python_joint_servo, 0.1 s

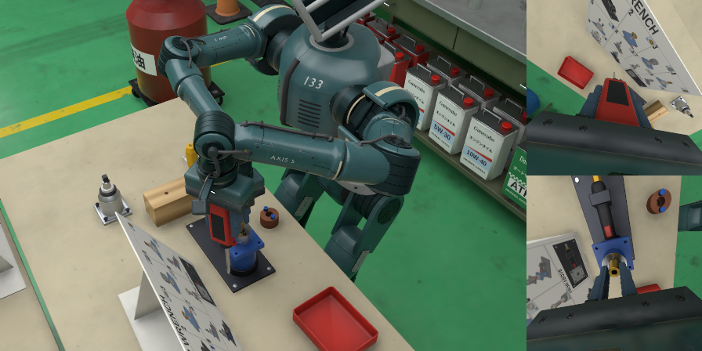R joints 104 -9 -101 84 -75 78 0, 366 136 164, 0 1 -100, -100 0 0, 18. L joints 127 45 -107 77 114 -106 61, 488 299 372, -3 -1 -100, 49 -87 0, 42. Torso joints 403. Base. Camera 807 954 1163, -39 -62 -68, -85 53 -1
right.servo_j([1.810, -0.156, -1.766, 1.459, -1.303, 1.364, -0.005])
right.gripper.move(0.018)
left.servo_j([2.221, 0.790, -1.871, 1.351, 1.998, -1.853, 1.066])
left.gripper.move(0.042)
torso.move(0.403)
base.move(0.000, 0.000, 0.000)

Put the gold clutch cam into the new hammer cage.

right.servo_j([1.806, -0.162, -1.768, 1.452, -1.303, 1.365, -0.006])
right.gripper.move(0.007)
left.servo_j([2.222, 0.789, -1.870, 1.349, 1.999, -1.855, 1.065])
left.gripper.move(0.027)
